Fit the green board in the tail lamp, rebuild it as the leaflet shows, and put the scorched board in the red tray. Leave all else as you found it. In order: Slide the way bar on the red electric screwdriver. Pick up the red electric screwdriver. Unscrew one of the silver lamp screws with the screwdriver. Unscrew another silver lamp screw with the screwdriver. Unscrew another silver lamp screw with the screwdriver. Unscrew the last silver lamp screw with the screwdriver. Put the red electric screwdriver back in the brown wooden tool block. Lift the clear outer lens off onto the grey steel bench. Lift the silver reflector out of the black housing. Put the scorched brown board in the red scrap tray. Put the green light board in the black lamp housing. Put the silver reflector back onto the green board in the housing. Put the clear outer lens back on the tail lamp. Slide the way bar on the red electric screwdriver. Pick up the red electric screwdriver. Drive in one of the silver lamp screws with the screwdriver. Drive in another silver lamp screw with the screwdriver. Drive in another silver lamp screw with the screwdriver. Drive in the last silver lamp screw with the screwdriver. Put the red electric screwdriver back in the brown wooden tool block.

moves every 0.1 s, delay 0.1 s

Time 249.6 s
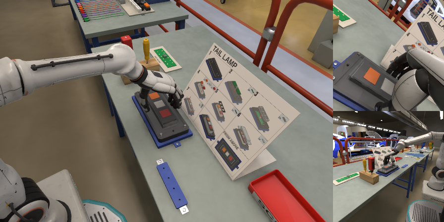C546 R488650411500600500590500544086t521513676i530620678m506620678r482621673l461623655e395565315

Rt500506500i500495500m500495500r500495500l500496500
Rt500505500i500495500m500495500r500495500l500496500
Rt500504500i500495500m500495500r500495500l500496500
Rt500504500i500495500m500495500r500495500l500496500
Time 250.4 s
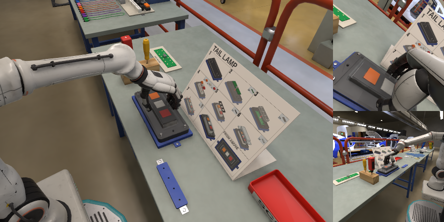C546 R488650411500600500590500544068t521521676i529611678m506609678r482609673l461612655e395565315

Rt501521497i500490499m500497499r500497499
Rm500496499
Rt501520497i500488499m500493499l500498500
hold
Rt501520497r500497500
hold
R500499499500499500500
R500498499
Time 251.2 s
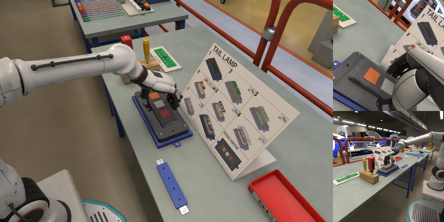C546 R488650411500600500590500544065t522523676i530609678m506609678r482609673l461607655e395565315

R500495499500499500500
R500492499
R499490499
R499491499
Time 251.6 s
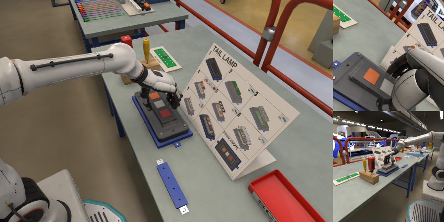C546 R489649411500600500589500545065t522523676i530609678m506609678r482608673l461607655e395565315

R500493499
hold
hold
hold
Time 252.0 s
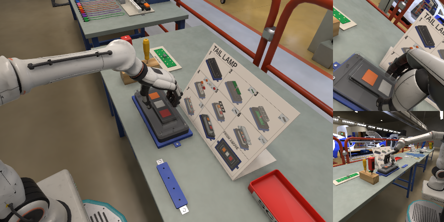C546 R488647411500600500589500545065t522523676i530609678m506609678r482608673l461607655e394565314

R499492500
R499486500t499521497r500497499
R500482499
R501480498
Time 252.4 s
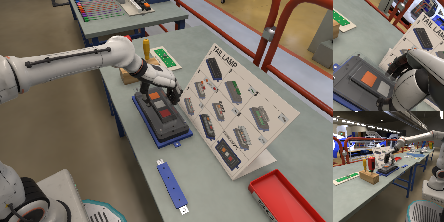C546 R488643411500600500589500545065t522523676i530609678m506609678r482608673l461607655e394565314

R503470493
R507464485
R514472472
R520488461
